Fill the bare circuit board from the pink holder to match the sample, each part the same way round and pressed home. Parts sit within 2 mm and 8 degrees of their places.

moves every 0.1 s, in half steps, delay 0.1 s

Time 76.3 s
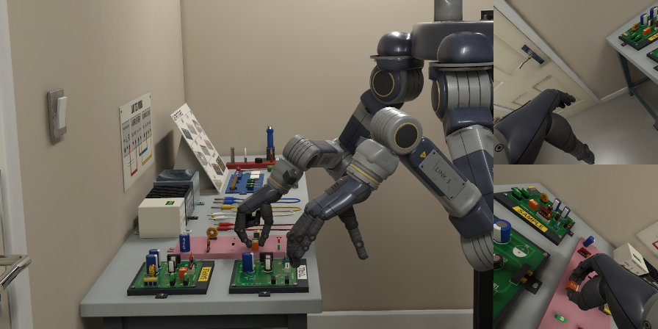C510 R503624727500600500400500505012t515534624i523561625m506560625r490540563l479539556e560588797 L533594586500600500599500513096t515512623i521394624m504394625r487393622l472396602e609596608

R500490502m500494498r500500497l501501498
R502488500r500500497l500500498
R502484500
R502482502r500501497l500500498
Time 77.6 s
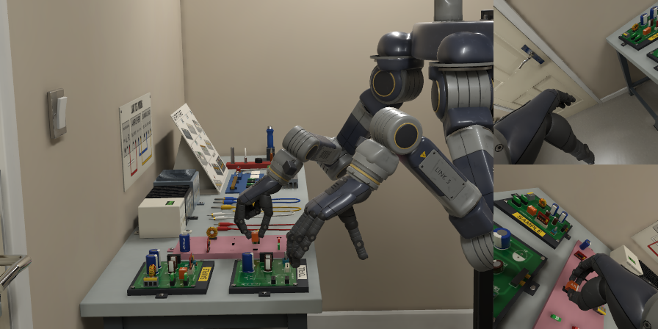C510 R503619727500600500400500505012t515534624i523561625m506560625r490542556l478541551e558587796 L533594586500600500599500513096t515512623i521394624m504394625r487393622l472396602e609596608

R502472496500490500500e484484508
R504476490500480500500
R506484486500474500500
R506486484498468500500
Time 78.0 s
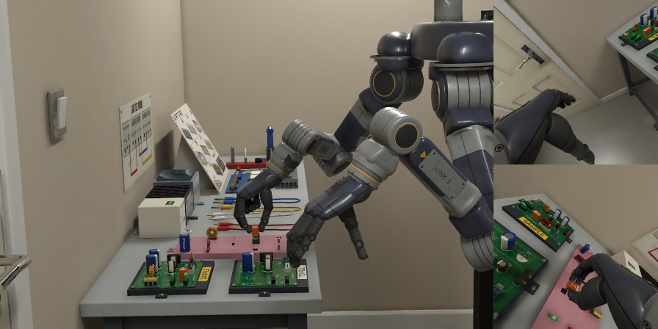C510 R503615725500600501400500496012t515534624i523561625m506560625r490542556l478541551e556585798 L533594586500600500599500513096t515512623i521394624m504394625r487393622l472396602e609596608

R506490480498464500500
R508494480500464500500
R508494480500462500500e492478516
R506494480498462500500e492476518
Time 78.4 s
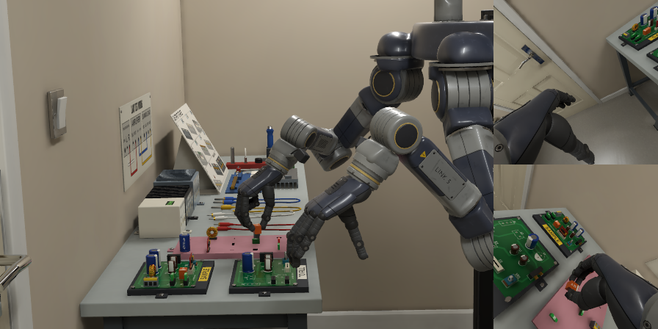C510 R504612720500600500406500467012t515534624i523561625m506560625r490542556l478541551e555580802 L533594586500600500599500513096t515512623i521394624m504394625r487393622l472396602e609596608

R506496480498464500500e492478514
R508498480500462502500e490478510
R508498478500462502500
R508498478498464500500
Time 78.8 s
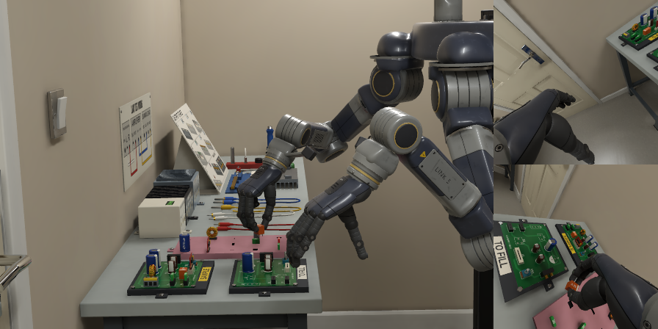C510 R505612716499600500417500444012t515534624i523561625m506560625r490542556l478541551e553576804 L533594586500600500599500513096t515512623i521394624m504394625r487393622l472396602e609596608

R506496480498464500500
R506498480500462500500
R508498480500462500500
R508498480498462500500
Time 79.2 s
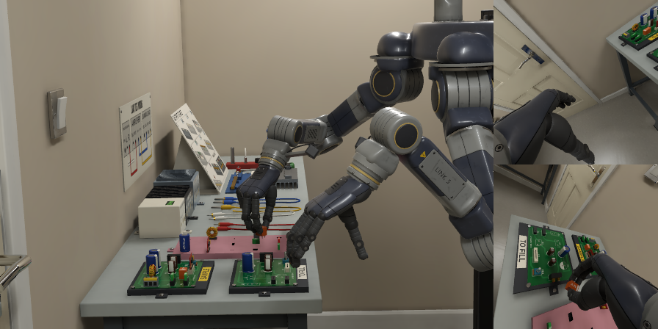C510 R507611710500600500440500420012t515534624i523561625m506560625r490542556l478541551e549571804 L533594586500600500599500513096t515512623i521394624m504394625r487393622l472396602e609596608

R506498480498462500500
R506500478500462500500
R506500478500464500500e474484486
R508500480500464500500e474484484
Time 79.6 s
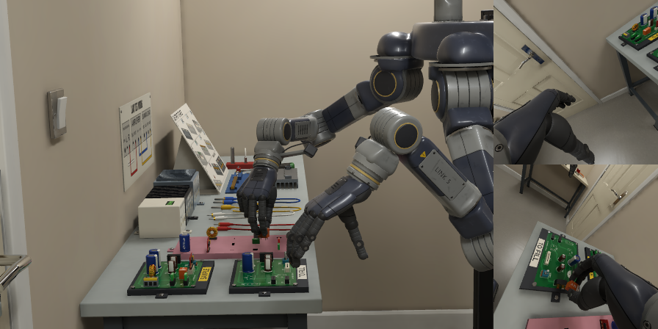C510 R508611706500600499462499407012t515534624i523561625m506560625r490542556l478541551e545568803 L533594586500600500599500513096t515512623i521394624m504394625r487393622l472396602e609596608

R508498480500462500500
R508498480498462500500
R506498480498462500500
R508500480500462500500
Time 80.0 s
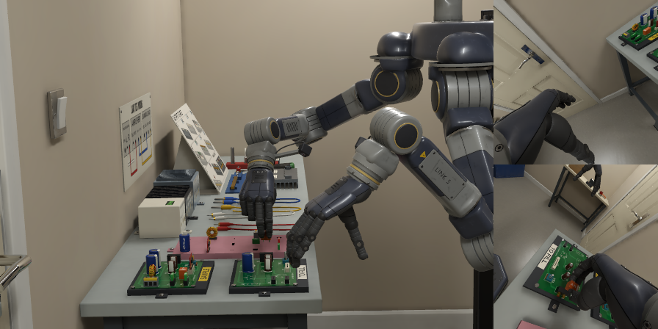C510 R509611701500600499490499400012t515534624i523561625m506560625r490542556l478541551e540566799 L533594586500600500599500513096t515512623i521394624m504394625r487393622l472396602e609596608

R508500480500464502500
R506500480500464500500
R506498480500462500500e472492462
R508498480498462500500e472490460
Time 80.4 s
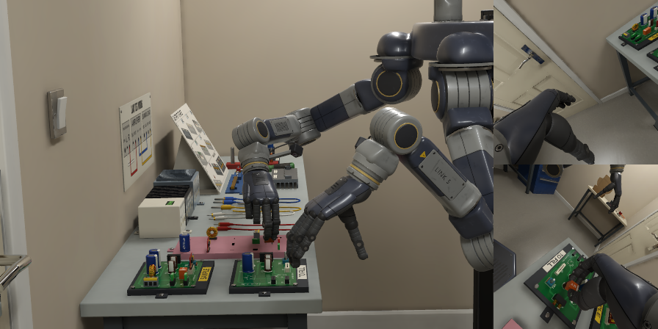C510 R510611696501600499519499402012t515534624i523561625m506560625r490542556l478541551e534565791 L533594586500600500599500513096t515512623i521394624m504394625r487393622l472396602e609596608

R508500480498462500500
R506500480500462500500
R506498480500464500500
R508500480500464500500
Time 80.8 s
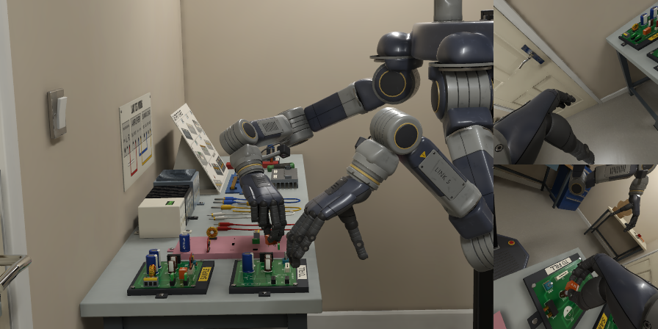C510 R512611691501600499547498412012t515534624i523561625m506560625r490542556l478541551e529564782 L533594586500600500599500513096t515512623i521394624m504394625r487393622l472396602e609596608

R508500480500462500500
R508500480500462500500e478484448
R506500480500464500500
R506500480500464502500
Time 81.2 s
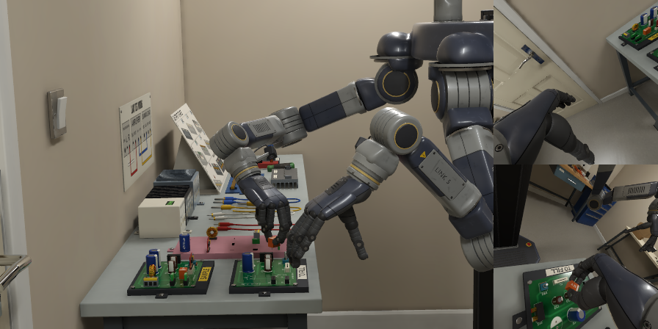C510 R513612686502600499571498429012t515534624i523561625m506560625r490542556l478541551e524562771 L533594586500600500599500513096t515512623i521394624m504394625r487393622l472396602e609596608

R508502480500462500500
R508502480500462500500
R506502480500462500500
R506504480500464500500
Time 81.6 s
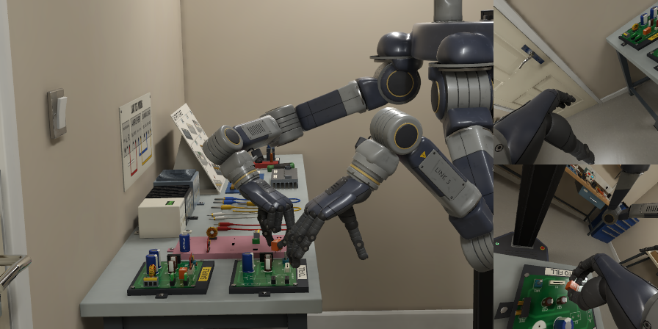C510 R514612681502600500588498453012t515534624i523561625m506560625r490542556l478541551e522559759 L533594586500600500599500513096t515512623i521394624m504394625r487393622l472396602e609596608

R508506480500464500500e498482440
R508506482500464500500
R506508484500466500500
R506512486500472502500
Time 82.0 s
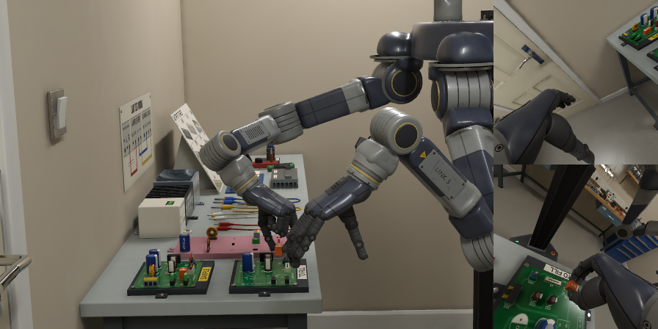C510 R515613677502600500598498480012t515534624i523561625m506560625r490542556l478541551e521556745 L533594586500600500599500513096t515512623i521394624m504394625r487393622l472396602e609596608

R506514488500476502500
R504522492500482500500
R502528496500490500500
R502524500
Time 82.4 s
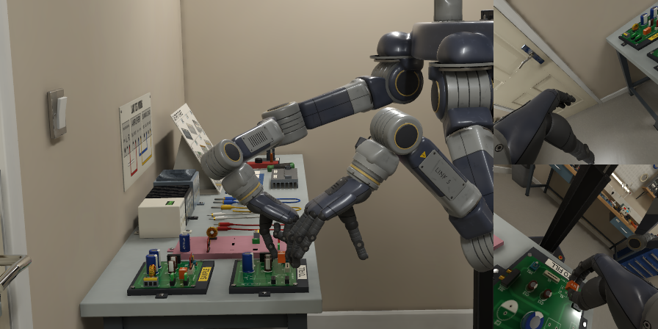C510 R516617673502600501600498498012t515534624i523561625m506560625r490542556l478541551e523556736 L533594586500600500599500513096t515512623i521394624m504394625r487393622l472396602e609596608

R502516502i500495499r500501500
R502508502
hold
hold
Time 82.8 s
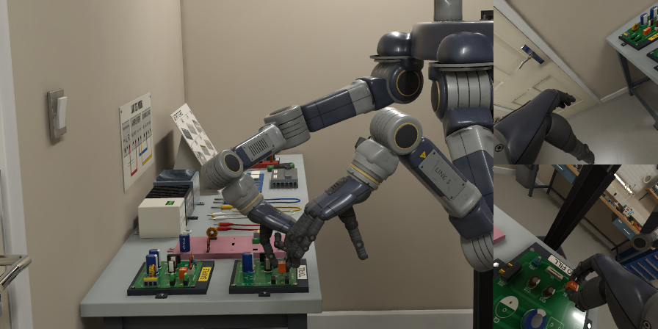C510 R516621673502600501600498500012t515534624i524561625m506560625r490543556l478541551e524558734 L533594586500600500599500513096t515512623i521394624m504394625r487393622l472396602e609596608

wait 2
R502500504
R502500504500504502500
R502500502502504502500
R502500502502504500500
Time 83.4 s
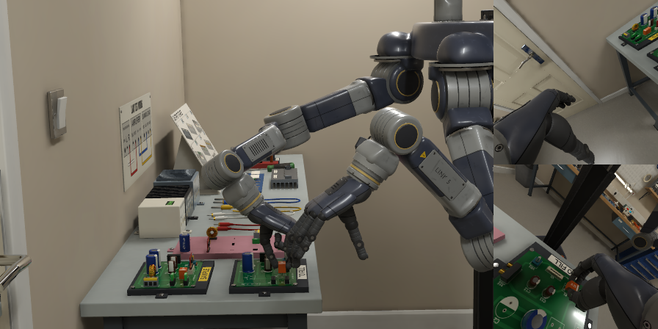C510 R516622673501600501600499498012t515534624i524561625m506560625r490543556l478541551e524558734 L533594586500600500599500513096t515512623i521394624m504394625r487393622l472396602e609596608

R502504502
R502506504
R502506502
R502506502
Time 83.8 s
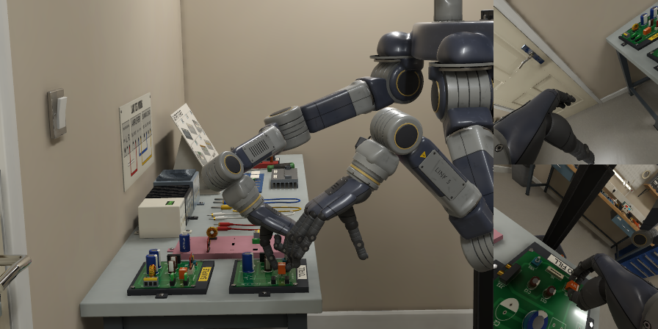C510 R516623673501600502600499497012t514534624i524561625m506560625r490543556l478541551e524558734 L533594586500600500599500513096t515512623i521394624m504394625r487393622l472396602e609596608

hold
hold
hold
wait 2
R502508504t502519493i499491497m499490495l500500501
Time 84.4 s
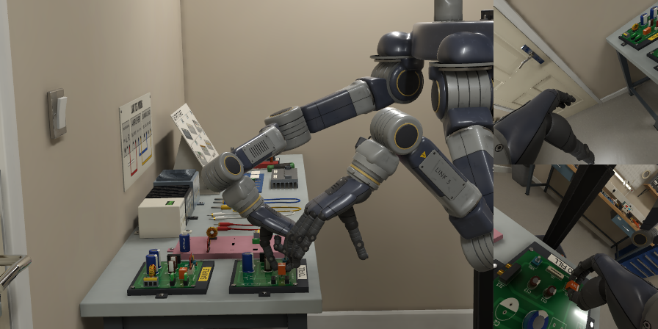C510 R516623673501600502600499497012t514534624i524561625m506560625r490543556l478541551e524558734 L533594586500600500599500513096t515512623i521394624m504394625r487393622l472396602e609596608

R502512506t504529487i498486495m499485493
R502516506t504530486i497486494
R500520506m500485493
R500524506i497485495l500500499
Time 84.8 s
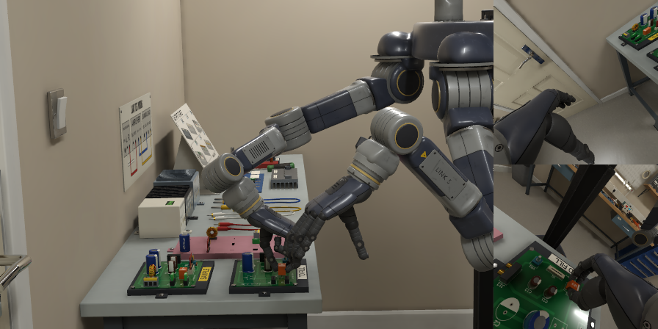C510 R516624673502600501600499497010t514535623i523560625m506560624r490543556l478541552e525559734 L533594586500600500599500513096t515512623i521394624m504394625r487393622l472396602e609596608

R502526506t505530486i498485494
R500530506
R500530506
R502528506
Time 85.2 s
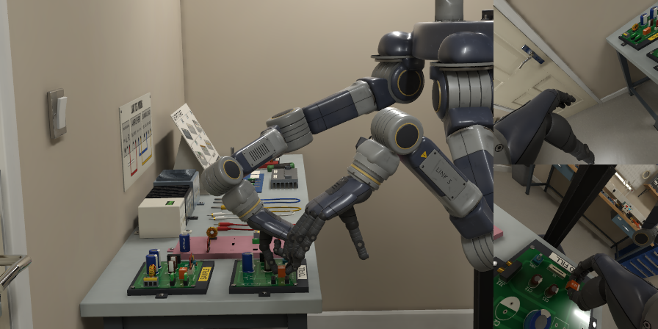C510 R516625673502600501600498497010t515535623i524560624m507560624r490543556l478541551e525559733 L533594586500600500599500513096t515512623i521394624m504394625r487393622l472396602e609596608

hold
R502520506e500500498
R502514506
R502508506
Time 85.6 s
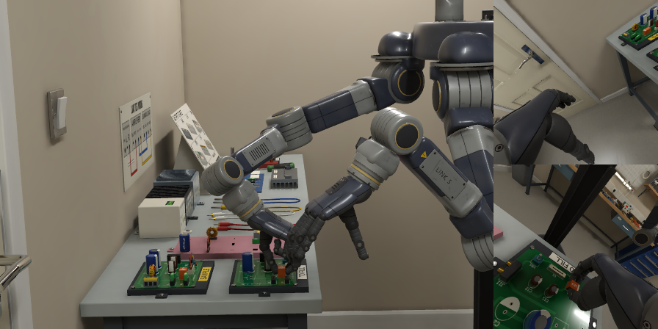C510 R516625673502600501600498497010t515535623i524560624m507559624r490543556l478541551e525558733 L533594586500600500599500513096t515512623i521394624m504394625r487393622l472396602e609596608

R502502506
R502502506
hold
hold
hold
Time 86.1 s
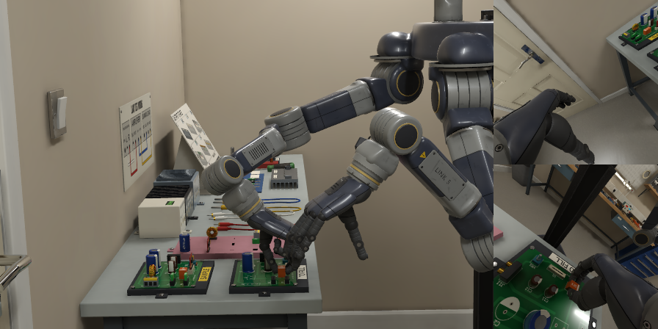C510 R516625673502600501600499497010t515535623i524560624m507560624r490543556l478541551e524558734 L533594586500600500599500513096t515512623i521394624m504394625r487393622l472396602e609596608

hold
R502498502500500500500
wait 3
R502500504t502519493i498491497m499491496
Rt500503499i500498499m500498499
R502500506t500499500i500501500m500501500
Rt500498500i500502500m500502500
Rt500497500i500504500m500503500
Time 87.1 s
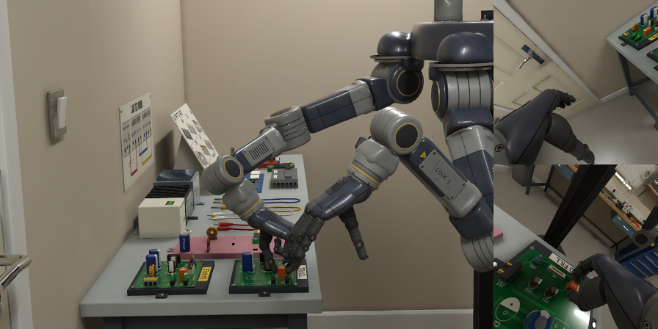C510 R516625673502600501600498497014t514532624i524561625m507561624r490543556l478541551e524558734 L533594586500600500599500513096t515512623i521394624m504394625r487393622l472396602e609596608

Rm500503500
hold
Rt501497500m500502500r500498503l501499504
Ri500501501m499502501r500497504l500499503
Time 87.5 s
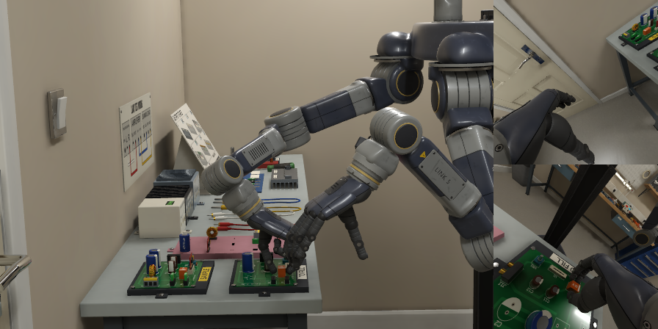C510 R516625674502600501600498497020t515530624i524565625m507565624r490542557l478541552e524558734 L533594586500600500599500513096t515512623i521394624m504394625r487393622l472396602e609596608

Rr500498507l501498505
R502492502l500500503
R502478502r500500504l500500503
R500466510t500500501l500500503
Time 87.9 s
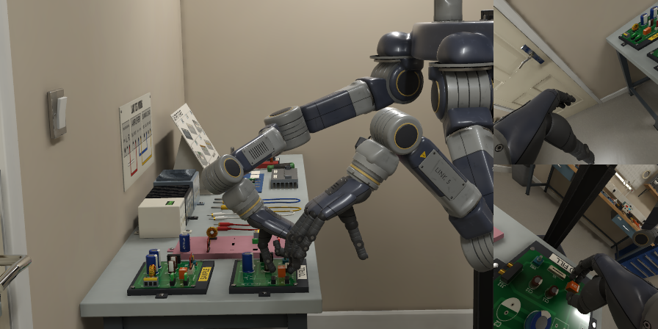C510 R516624674502600502600498497023t515528624i524566626m506566625r490540563l478540556e524558734 L533594586500600500599500513096t515512623i521394624m504394625r487393622l472396602e609596608

R498460528r500500502l501500502
R494464552i499501500
R490476578500500502500l501500501e486494578
R487486596e492498592
